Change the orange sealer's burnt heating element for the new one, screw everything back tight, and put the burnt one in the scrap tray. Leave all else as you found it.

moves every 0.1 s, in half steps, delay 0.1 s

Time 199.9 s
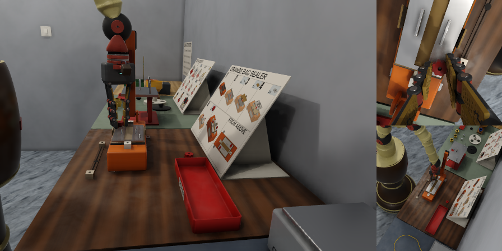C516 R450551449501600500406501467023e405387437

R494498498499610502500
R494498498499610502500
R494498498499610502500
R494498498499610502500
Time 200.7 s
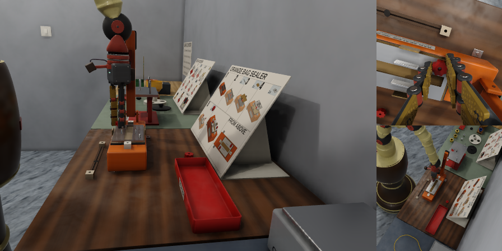C516 R450551449500600500464500593023e405387437

R496498500500610500500
R496498500499610502500
R496498500501610503500
R496498500500610500500
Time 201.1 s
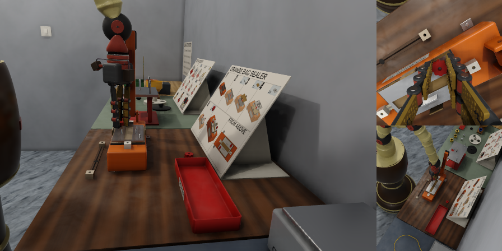C516 R450551449500600500552500586023e406387437

R497498501500610500500
R497498501500610500500
R497498501500586500500
R497498501500540500500
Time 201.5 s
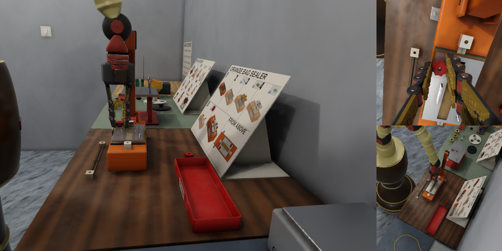C516 R450551449500600500595500532023e406387437

R497498501500510500500
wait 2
R497496501500498500515
R497496501500498500508
hold
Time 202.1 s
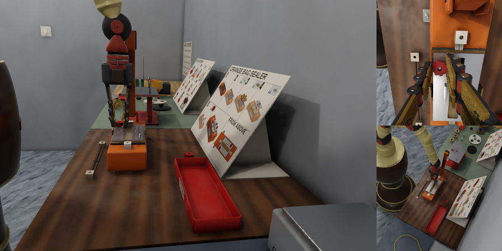C516 R450551449500600500597500522023e406387437

hold
R498496499
hold
R498498499500476500500
